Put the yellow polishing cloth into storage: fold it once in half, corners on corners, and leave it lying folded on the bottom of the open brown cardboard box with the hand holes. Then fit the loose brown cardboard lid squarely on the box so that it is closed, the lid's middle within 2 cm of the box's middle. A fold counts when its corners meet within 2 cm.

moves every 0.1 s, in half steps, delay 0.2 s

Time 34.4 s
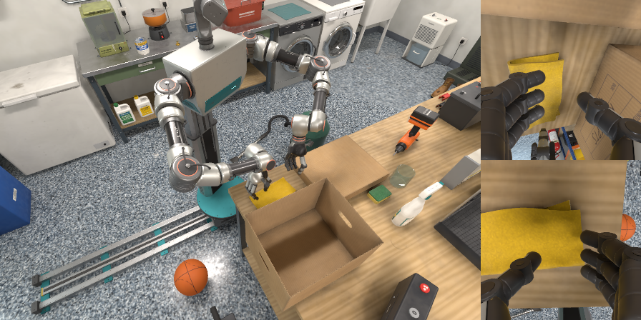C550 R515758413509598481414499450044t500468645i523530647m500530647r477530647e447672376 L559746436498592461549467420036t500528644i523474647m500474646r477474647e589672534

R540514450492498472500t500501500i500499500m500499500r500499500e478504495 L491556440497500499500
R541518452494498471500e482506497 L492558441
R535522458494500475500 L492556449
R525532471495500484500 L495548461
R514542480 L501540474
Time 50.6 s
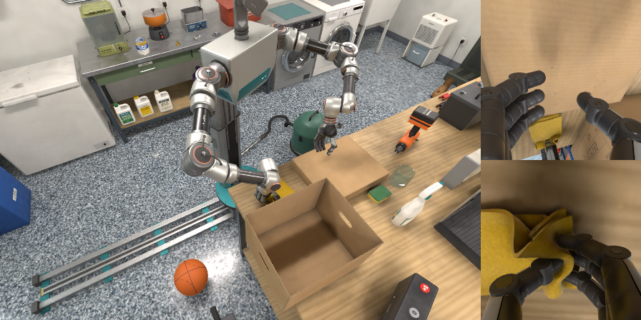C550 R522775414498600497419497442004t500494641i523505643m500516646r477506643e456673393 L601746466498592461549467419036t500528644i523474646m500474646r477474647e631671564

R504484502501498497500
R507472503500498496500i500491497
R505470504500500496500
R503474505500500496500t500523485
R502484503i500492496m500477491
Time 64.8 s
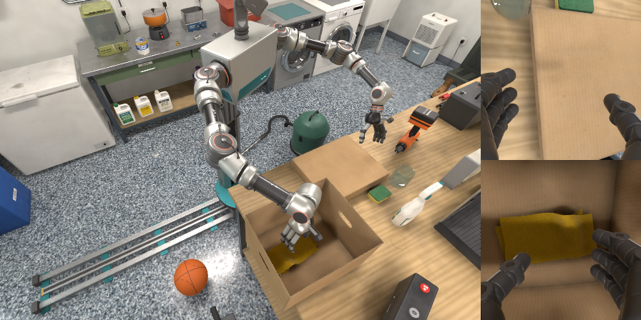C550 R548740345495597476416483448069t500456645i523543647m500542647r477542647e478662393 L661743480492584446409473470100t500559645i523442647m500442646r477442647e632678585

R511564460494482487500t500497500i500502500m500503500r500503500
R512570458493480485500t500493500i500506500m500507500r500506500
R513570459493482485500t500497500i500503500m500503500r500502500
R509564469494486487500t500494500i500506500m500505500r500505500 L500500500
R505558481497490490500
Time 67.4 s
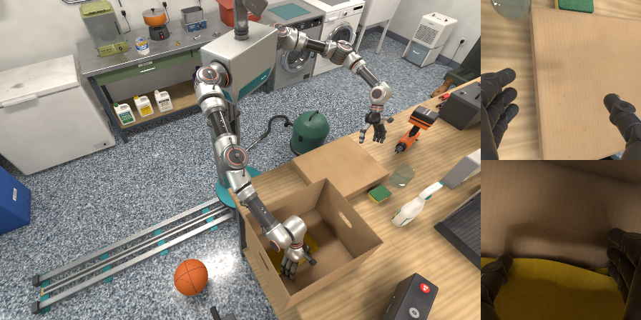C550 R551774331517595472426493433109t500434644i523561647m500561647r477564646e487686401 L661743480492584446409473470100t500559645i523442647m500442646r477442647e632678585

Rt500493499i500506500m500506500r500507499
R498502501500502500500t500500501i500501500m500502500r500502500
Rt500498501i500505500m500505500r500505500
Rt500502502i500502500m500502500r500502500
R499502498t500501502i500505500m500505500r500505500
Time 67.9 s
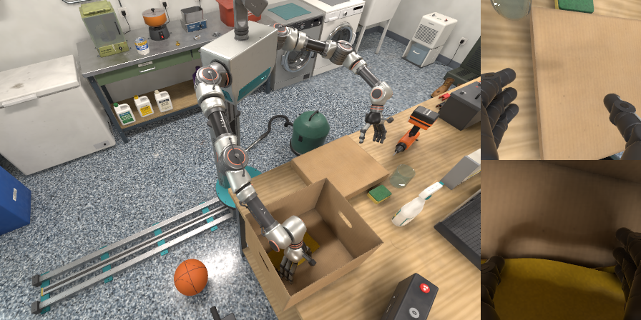C550 R551774331517594472425494434124t500425643i523568646m500567647r477572645e486686400 L661743480492584446409473470100t500559645i523442647m500442646r477442647e632678585

Rt500503502r500500501
Rt500504502r500498501
Rt500505503r500496501
hold
Rt500505502
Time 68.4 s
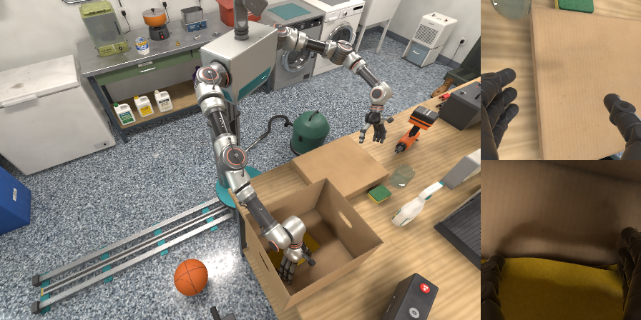C550 R551774331517594472425494434126t500425644i523573646m500573646r477575646e486686400 L661743480492584446409473470100t500559645i523442647m500442646r477442647e632678585

R500506500499502503500t500505502
R502502499497502507500
R501498497494500509500i500499500m500499500
R502490499494498509500
R503478501496498509500t500504501i500497500m500497500r500497500
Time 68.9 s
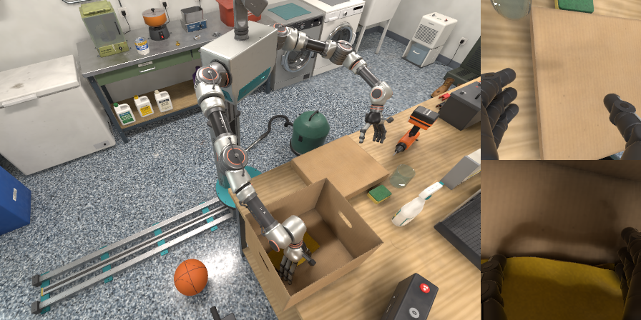C550 R551774331516595472424493435126t500427646i523573646m500573646r477573647e487686400 L661742480493584446409473470100t500559645i523442647m500442646r477442647e632678585

R509458506499500505500t500504501i500497501m500497501r500497501
R515442517503504501500t500514504i500492503m500492503r500492503
R525434534505508504500t500527504i500485504m500485504r500485504
R537436550505510509500t500495497i500500499m500500499r500500499
R543436556505512511500t500491495i500502497m500502497r500502497
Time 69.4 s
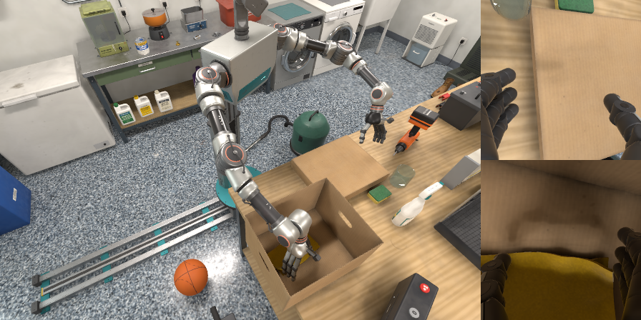C550 R553765333512595470425489435118t500433648i523569648m500569648r477569648e485679397 L661743479492584446409472470100t500559645i523442647m500442646r477442647e632678585

R545436555503514512500t500489495i500503497m500503497r500501497
R545436555503514512500t500498497i500498499m500499499r500499499
R542438554506514513500t500504499i500496500m500496500r500496500
R536448548505512511500t500506500i500495500m500496500r500496500
R527460537502508508500t500504500i500495500m500496500
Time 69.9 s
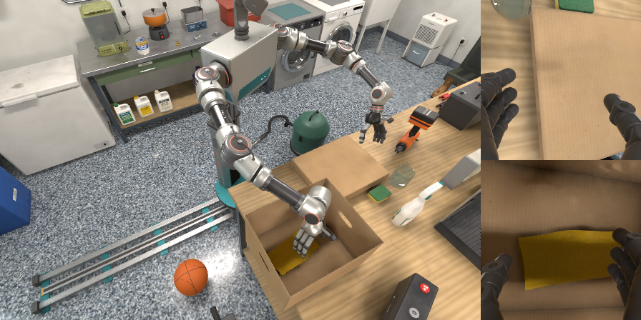C550 R563747347500596472419483444112t500434646i523564647m500564647r477563647e491667397 L661743479492584446409472470100t500559645i523442647m500442646r477442647e632678585

R517478520503504505500m500497500r500497500
R506494506m500499500r500499500
Rt500511502i500494501m500494501r500493501
Rt500500499i500499500m500500499r500501500
R499496503t500507500i500496500m500495500r500496500
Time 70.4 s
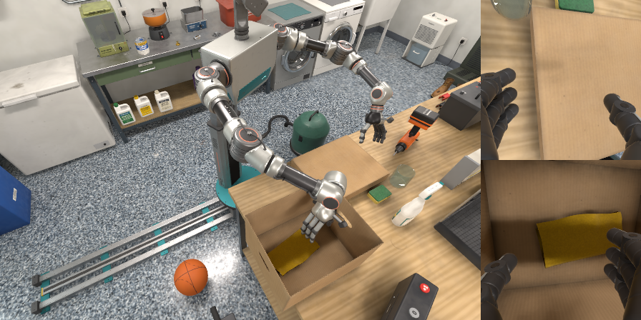C550 R569738355492596474417479449102t500440645i523558647m500559647r477559647e499662400 L661743480492584446409472470100t500559645i523442647m500442646r477442647e632678585

R500482507500502496500t500496498i500502499m500501499r500502499
R500462512498504489500t500497500
R501434521497506483500t500496500i500503500m500502500
R501412528496506479500t500498500e444448478 Le500500500
R500404535497506476500
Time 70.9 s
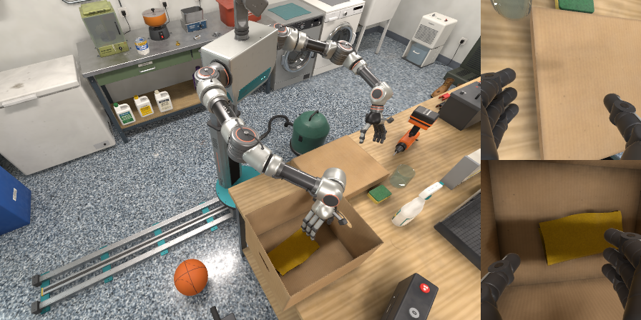C550 R570734357495596474415482450096t500442645i523556646m500557646r477557647e495659398 L661743479492584446409472470100t500559645i523442647m500442646r477442647e632678585

R500408547497504476500
R500418566496500474500
R498428581496496474500
R497440591497492476500
R498454597498492478500
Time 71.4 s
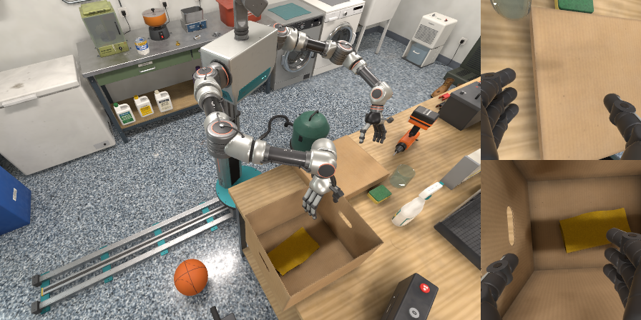C550 R570709369517594469411500454099t500441645i523558647m500558647r477558646e478647393 L661743479492584446409472470100t500559645i523442647m500442646r477442647e632678585

R502478604500492481500
R505500609501492486500
R507514611503494489500e513496502
R507522611504494491500e523498503
R511536599504494491500e533512504
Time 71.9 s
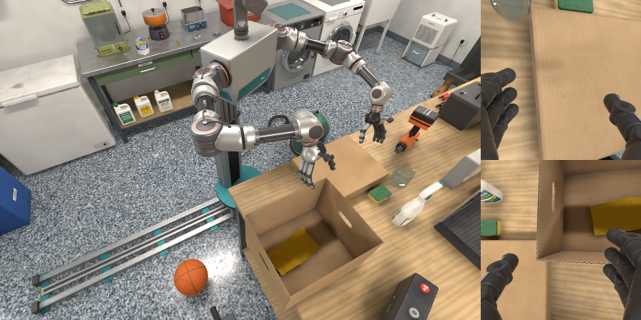C550 R571699396537587468416516448099t500441645i523558647m500558647r477558646e470644392 L661742479492584446409472470100t500559645i523442647m500442646r477442647e632678585

R512554582503496493500e544522506
R517574567502498496500e552530508
R522586555502498496500
R524590551
R521590550502498499500
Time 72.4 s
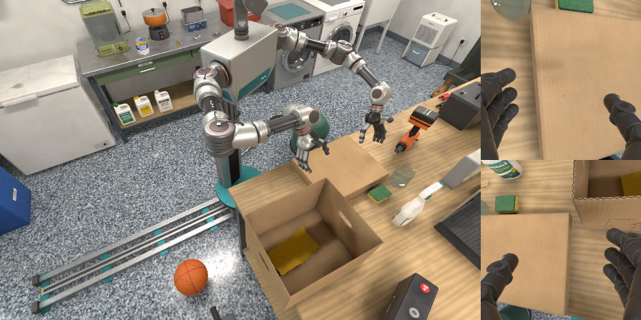C550 R574712422545585471420524445099t500441645i523558647m500558647r477558646e480647393 L661742480493584446409473470100t500559645i523442647m500442646r477442647e632678585

R521588550502498496500
R520582549502498496500
R514564538501498497500e536536518
R510544524
R505522511
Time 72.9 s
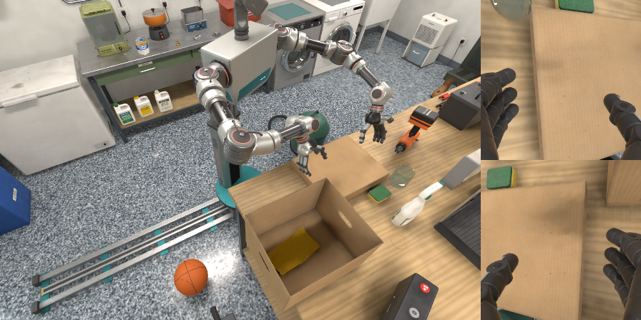C550 R581737436547584474421527444099t500441645i523558647m500558647r477558646e494662398 L661743479492584446409473470100t500559645i523442647m500442646r477442647e632678585

hold
hold
hold
hold
R503500501 L503500501
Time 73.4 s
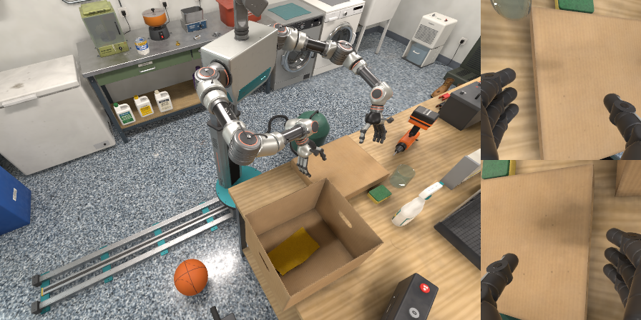C550 R582743439548584474422527444099t500441645i523558647m500558647r477558646e498665400 L661743479492584446409473470100t500559645i523442647m500442646r477442647e632678585

R505500504500498500500 L503500505500498500500 B500500498
R507500508 L505500511 B500500496
R510500508500498500500 L505500516500498500500 B499499494
R513500511500496500500 L508500521500496500500 B499499492
R516500514500496500500 L509500527500496500500 B500499490
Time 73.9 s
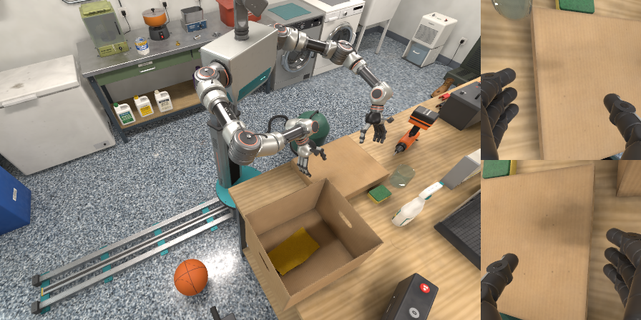C550 R582743439548584474422527444099t500441645i523558647m500558647r477558646e498665400 L661743480493584446409473470100t500559645i523442647m500442646r477442647e632678585

R518500517502496499500 L513500529500496500500 B500499488
R521500520502494499500 L515500533500494500500 B500499486
R524500520500494500500 L516500537500494500500 B499499485
R526500524500494500500 L517500543500494500500e501486537 B499499484
R527500528500492500500 L517498548500492500500e501488537 B500499482
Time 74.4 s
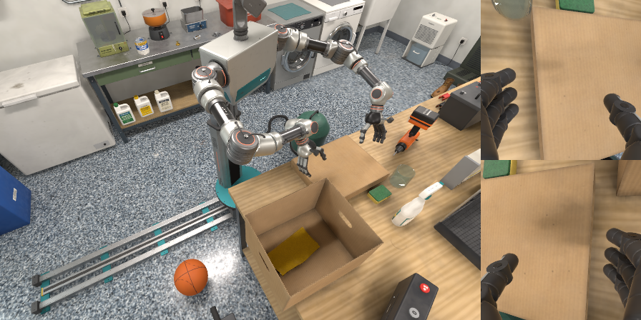C550 R582743439548584475422528444099t500441645i523558647m500558647r477558646e496666401 L661743479493584446409473469100t500559645i523442647m500442646r477442647e633677586

R530500526500492500500 L520500549500492500500 B500499480
R534500529500492500500 L520502551500492500500 B500498480
R535500530500492500500 L522500552500492500500 B499498479
R534500533499490498500 L523500556500492500500 B499498478
R535498535499490498500 L520500560500492500500 B500498477
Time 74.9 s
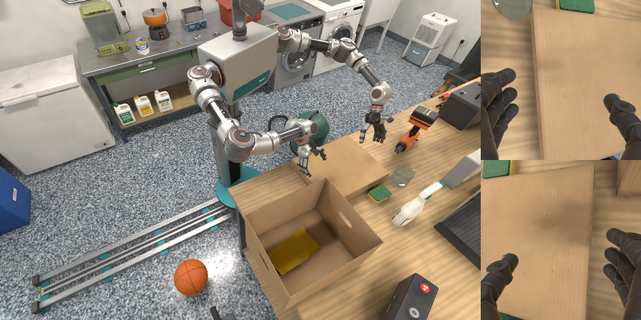C550 R582743439548584474422527444099t500441645i523558647m500558647r477558646e493667404 L661743480493584446409473469100t500559645i523442647m500442646r477442647e635675586

R537500534500490500500e536500520 L520500560500490500500 B499499477
R537500534500490500500e536498520 L524500558500490500500 B499499477
R537498534500492500500e532500518 L523500561500492500500 B500498477
R536500532500492500500e533502520 L525502560501492502500 B500498477
R534500533502490499500e534504521 L521500557501490502500 B500498477
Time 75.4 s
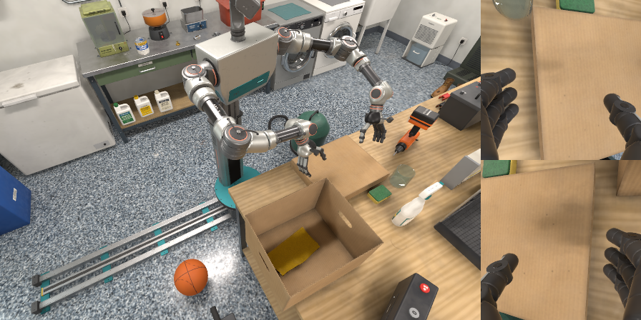C550 R582743439548584474422527443099t500441645i523558647m500558647r477558646e490668409 L661742480493584446409473469100t500559645i523442647m500442646r477442647e637673587

R536500532502490499500 L520500556500490500500 B499498477
R533500531500492500500 L520500556500492500500 B499498478
R531498532499492498500 L520498556500492500500 B500498479
R532500530499492498500 L521500553500492500500 B500499480
R530502526500492500500 L519502547500494500500 B500499482
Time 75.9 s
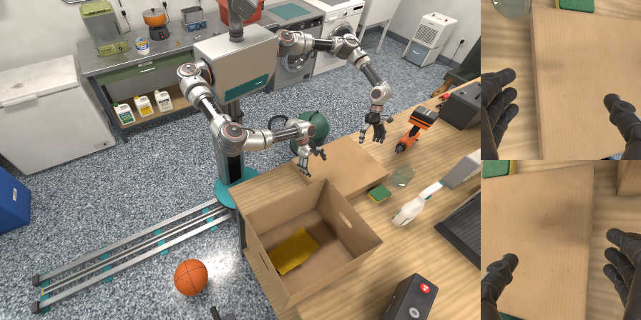C550 R582743439548584474422527444099t500441645i523558647m500558647r477558646e486669414 L661743480493584446409473469100t500559645i523442647m500442646r477442647e637670586

R527502526500492500500 L519500542500494500500 B500499483
R525500525500494500500 L515500540500494500500 B500498484
R520500521500494500500 L513500537500494500500 B500499485
R519500519500494500500 L513500532500494500500 B500499487
R517500516500496500500 L510500529500496500500 B500499489
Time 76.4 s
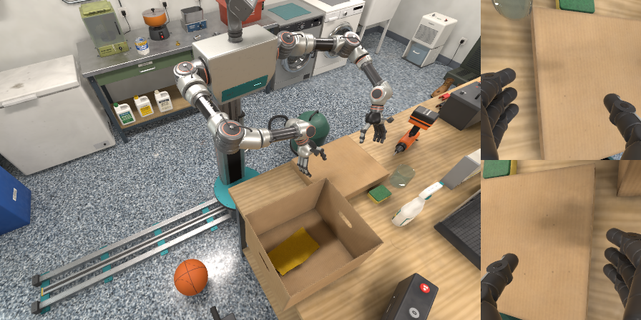C550 R582743439548584474422527444099t500441645i523558647m500558647r477558646e483670418 L661743480493584446409473470100t500559645i523442647m500442646r477442647e638667585

R514500512500496500500 L509502523500496500500 B500499491
R511500510 L508500516 B500500493
R509500506 L506500513 B500500495
L502500508
R503500501500498500500
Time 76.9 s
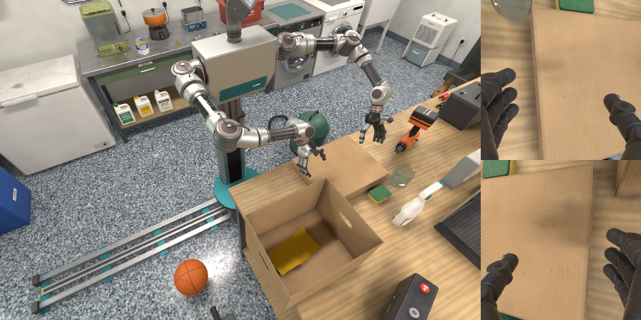C550 R582743439548584474422527444099t500441645i523558647m500558647r477558646e482670420 L661743479493584446409473470100t500559645i523442647m500442646r477442647e638665584

R501500502 L500500500500498500500
hold
hold
R500502500 L500502500
R500514500 L499514498
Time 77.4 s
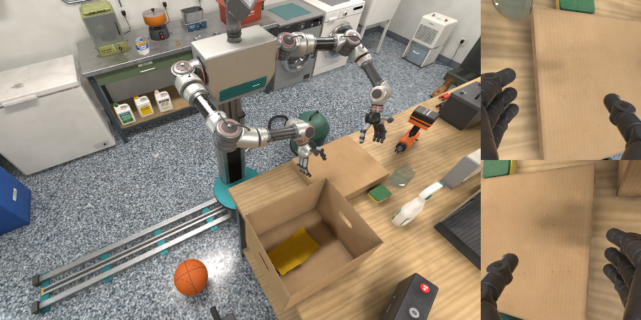C550 R582743439548584474422527444099t500441645i523558647m500558647r477558646e482671420 L661743480493584446409473469100t500559645i523442647m500442646r477442647e638665584

R502528499 L496528498
R502546499 L495546496
R502560499 L494560494
R504564500 L494566494
R504564500 L494566494
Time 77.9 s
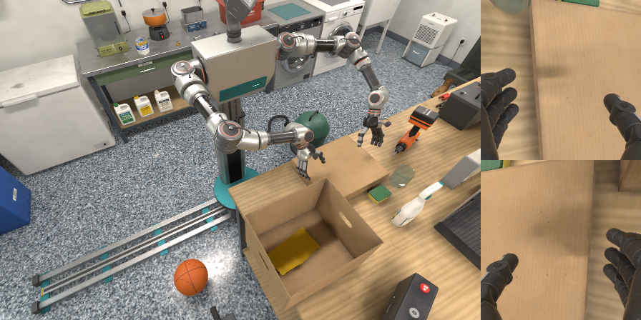C550 R582751439548584474422527443099t500441645i523558647m500558647r477558646e482674421 L660750479493584446409473469100t500559645i523442647m500442646r477442647e638667582

R507556503 L491556494
R510544505 L486544492
R514526508 L483526492
R517510508 L481512493
R518502510 L480504491
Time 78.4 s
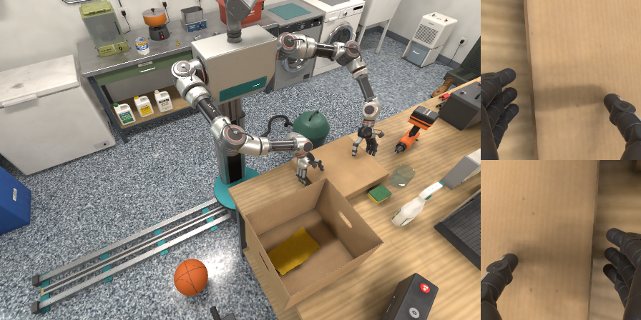C550 R585766440548584474422527444099t500441645i523558647m500558647r477558646e485684426 L657766477493584446409473469100t500559645i523442647m500442646r477442647e638675577

R517500508 L482500490
R514500508 L486498492
R510500505 L490500495
Rr500497501 L492500495m500503501r500503500
Ri500496501m500496501 Li500504501m500504501r500504500
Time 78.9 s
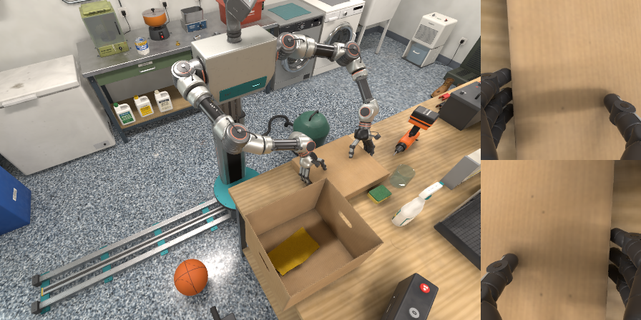C550 R589766442547584474422527444102t500441645i523561646m500561646r477561646e489685430 L653766475494584446409473469103t500559645i523439646m500439646r477439646e638675575

Rr500495501 Li500505501m500505501r500505500
Rt500499500i500495501m500495501 Li500506501m500506501r500506501
R504498502t500502500i500496501m500496501r500496501 L496498498
R505490504t500508501i500494501m500494501r500494501 L496488498i500507501m500507501r500507501
R503476505t500514501i500492501m500491501r500491501 L495476499i500507501m500507501r500507501
R499456505t500515501i500490502m500489502r500490502 L491456501i500508501m500508501r500507501
R497438507 L489438502r500508501
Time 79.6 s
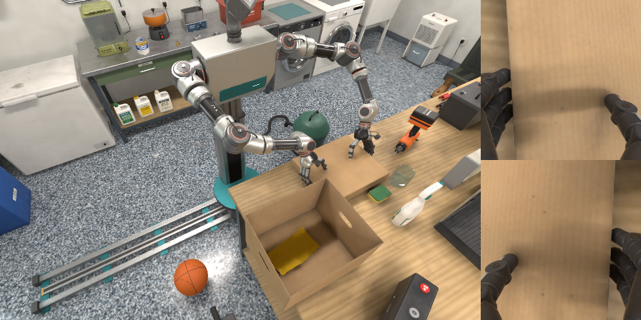C550 R589766442547584474422527444102t500441645i523561646m500561646r477561646e489685430 L653765475494584446409473469103t500560645i523439646m500439646r477439646e638675576

R498422508500500500500t500510500i500491501m500491501 L488420500
R500410507t500506501i500493501m500492501r500492501 L487408498i500508501m500508501r500508501
R499400505m500493501r500493501 L489400497i500508502m500509502
R499396505t500503501i500494501 L489394497i500509502r500509502
R500392504t500501500i500495501m500495501r500494501 L487390498
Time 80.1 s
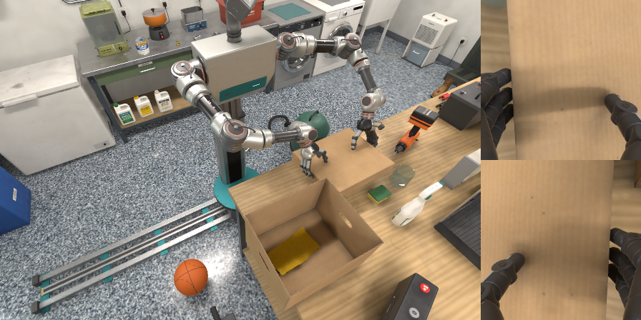C550 R588747443548584474422528444094t500449646i523560647m500560647r477560647e487675425 L652748476495584446409474468102t500560645i523440646m500440646r477440646e638666582

R500392504t500498500i500496501r500495501 L487390498m500509501
R499392505t500497500m500496501r500496501e501430495 L487390498499504503500r500509501
R498392504i500496501e500432496 L486392497m500509501
R492396498t500499500m500495501r500494501 L481398488i500508501
R483404487t500503500i500493501m500492501r500492501 L472404477
